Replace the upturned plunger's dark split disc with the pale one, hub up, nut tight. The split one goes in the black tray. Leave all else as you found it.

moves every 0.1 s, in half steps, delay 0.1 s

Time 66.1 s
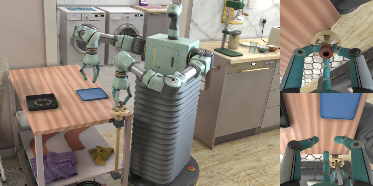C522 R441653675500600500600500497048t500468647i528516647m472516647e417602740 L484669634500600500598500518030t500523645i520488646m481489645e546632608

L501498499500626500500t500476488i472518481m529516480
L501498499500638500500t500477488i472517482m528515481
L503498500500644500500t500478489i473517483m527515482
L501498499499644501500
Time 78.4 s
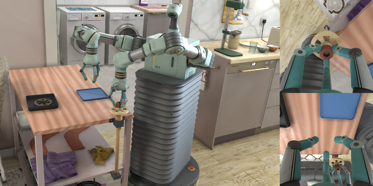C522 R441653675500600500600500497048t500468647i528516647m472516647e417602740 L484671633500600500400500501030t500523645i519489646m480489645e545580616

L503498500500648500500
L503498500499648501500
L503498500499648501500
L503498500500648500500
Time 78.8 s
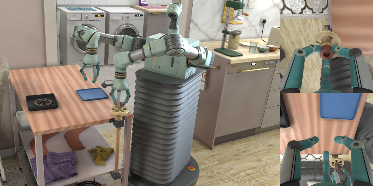C522 R441653675500600500600500497048t500468647i528516647m472516647e417602740 L484671633500600500423500564030t500523645i519489645m480489645e545582615

L503498500500648500500t500476487i470518479m531516479
L503498500500648500500t500479490i474516483m528514483
L503498500500648500500
L503498500500648500500t500477488i472517481m529515481
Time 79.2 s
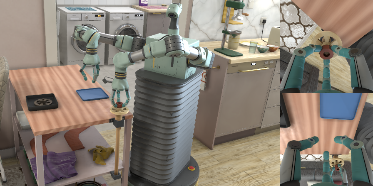C522 R441653675500600500600500497048t500468647i528516647m472516647e417602740 L484671634500600500491500600030t500523645i519489645m480489645e546583614

L503498500500648500500t500474486i468518477m533517477
L503498500500646500500t500479490i473515483m528514483
L503498500500646500500t500477488i472516481m529515481
L503498500499648501500t500474486i468518477m532517477
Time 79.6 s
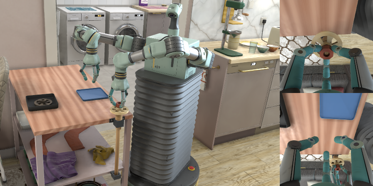C522 R441653675500600500600500497048t500468647i528516647m472516647e417602740 L484671634500600500564500577030t500523645i520489645m480489645e546584614

L503498500500646500500t500471483i465520473m535519473
L503498500500616500500t500470482i464521471m537520471
L503498500500572500500
Lt500474485i466519475m534519475
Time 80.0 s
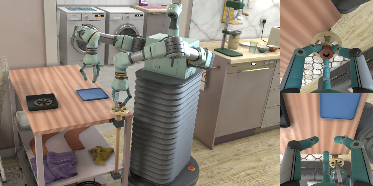C522 R441653675500600500600500497048t500468647i528516647m472516647e417602740 L484671634500600500599500517029t500523645i520489645m481489645e546585613

Lt500471483i463520471m536520472
Lt500472484i465519473m535520474
Lt500478489i471516481m529516481
Lt500480490i473515483m527515483
hold
Lt500488495i484509492m516509492
Lt500499500i498501500m502501500
Lt500501500i501499500m499499500
L503498500t500502500i502499500m498499500
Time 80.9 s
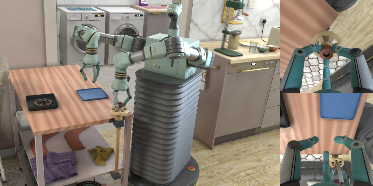C522 R441653675500600500600500497048t500468647i528516647m472516647e417602740 L484671634500600500600500508032t500524646i521489646m480488646e546585613

Lt500503499i502499499m498498499
Lm498499500
Li501499500
Lt500499500
Le499512496
Le502522490
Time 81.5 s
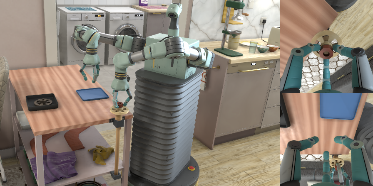C522 R441653675500600500600500497048t500468647i528516647m472516647e417602740 L484671633500600500600500508038t500527645i524487646m477487646e546585613

Lt500500501i502499500m499499500
L503496500500488500500e502522490
L503496500500464500500i501499500
L503498500500430500500
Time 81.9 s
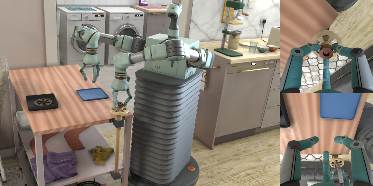C522 R441653675500600500600500497048t500468647i528516647m472516647e417602740 L484671633500600500599500514040t500527646i525486646m476486646e547588611

L501498501500396500500t500502500i501499500m499499500
L503498500500370500500i501499501m498499501e500520492
L503496500500356500500t500503501
L503498500499350501500
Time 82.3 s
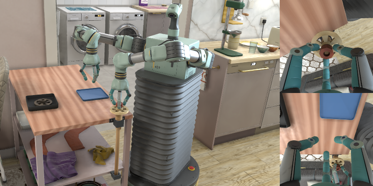C522 R441653675500600500600500497048t500468647i528516647m472516647e417602740 L484671633500600500580500560043t500529646i526485646m475485646e547589611

L503498500499348501500
L504498502499346501500
L504496502501346501500
L504496502501346501500
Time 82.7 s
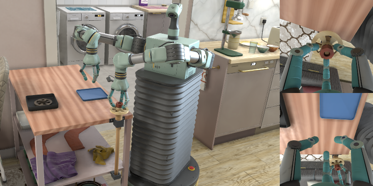C522 R441653675500600500600500497048t500468647i528516647m472516647e417602740 L484671633500600499513501599044t500530647i526485647m474485646e547591610

L503496500501346501500
L503498500500346500500
L501498501500346500500
L501498501500346500500
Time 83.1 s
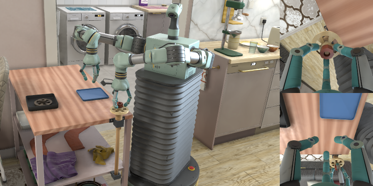C522 R441653675500600500600500497048t500468647i528516647m472516647e417602740 L484671633500600500436500577044t500530647i526485647m474485646e547592609

L501496501500346500500
L503496500499348501500
L503498500499348501500
L504498502500348500500
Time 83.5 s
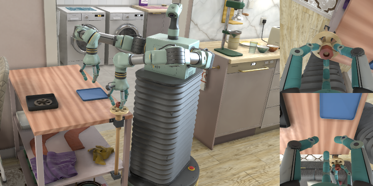C522 R441653675500600500600500497048t500468647i528516647m472516647e417602740 L484671633500600500400500497044t500530647i526485647m474485646e548594608

L503498500501346501500
L501496501501346501500e502524493
L503498500500346500500
L503498500500346500500
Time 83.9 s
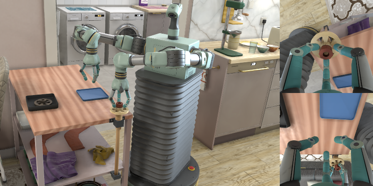C522 R441653675500600500600500497048t500468647i528516647m472516647e417602740 L484671633500600500426500433044t500530647i526485647m474485646e548596608

L503498500500346500500
L503496500500346500500
L503496500500346500500
L503498500500346500500
